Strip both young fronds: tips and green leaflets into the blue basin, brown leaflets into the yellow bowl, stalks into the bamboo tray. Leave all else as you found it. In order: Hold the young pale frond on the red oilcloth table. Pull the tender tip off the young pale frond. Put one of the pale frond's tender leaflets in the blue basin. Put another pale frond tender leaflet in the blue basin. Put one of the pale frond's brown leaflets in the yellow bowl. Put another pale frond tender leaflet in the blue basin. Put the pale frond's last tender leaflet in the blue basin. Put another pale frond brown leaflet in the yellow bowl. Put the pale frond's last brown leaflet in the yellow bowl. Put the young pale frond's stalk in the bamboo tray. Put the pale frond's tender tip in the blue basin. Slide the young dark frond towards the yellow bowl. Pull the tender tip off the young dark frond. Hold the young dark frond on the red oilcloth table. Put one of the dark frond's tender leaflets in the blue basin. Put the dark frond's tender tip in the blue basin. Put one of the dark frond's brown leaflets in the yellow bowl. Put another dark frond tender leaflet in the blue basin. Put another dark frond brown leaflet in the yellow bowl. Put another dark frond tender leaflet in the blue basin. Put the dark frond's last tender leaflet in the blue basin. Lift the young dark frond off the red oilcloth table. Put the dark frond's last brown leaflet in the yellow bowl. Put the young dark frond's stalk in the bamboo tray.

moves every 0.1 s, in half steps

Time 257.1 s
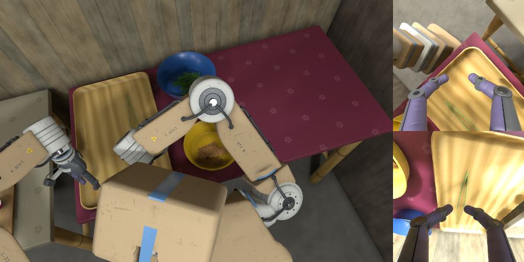C562 R444708339484591539408500462020t500481646i500518646e502625328 L403710310509597477411518541036t500527646i500474647e386626272

hold
R501498497
hold
R501498497
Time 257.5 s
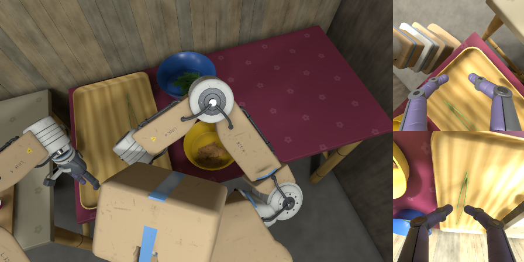C562 R444708339484591539408500462020t500481646i500518646e502625328 L403709310509597477411517541036t500527646i500474647e386626272

hold
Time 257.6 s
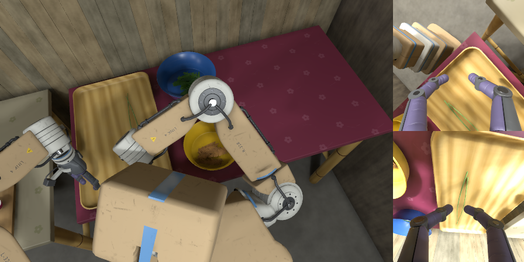C562 R444708339484591539408500462020t500481646i500518646e502625328 L403709310509597477411517541036t500527646i500474647e386626272

hold
hold
hold
hold
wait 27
done
